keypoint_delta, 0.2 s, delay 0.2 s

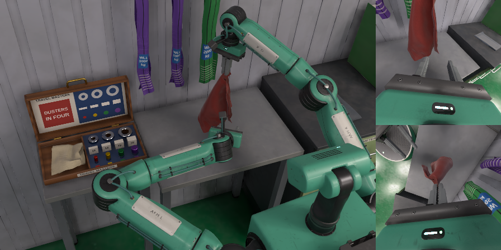R 166 954 1254, -3 100 -6, -81 1 59, 2. L 180 1099 1103, 22 43 87, 97 0 -25, 50. Base. Camera 1282, 2 70 71, 100 -3 0

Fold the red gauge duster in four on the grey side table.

R500500500496500503504500497 L512505511481496511488496500 B500500500
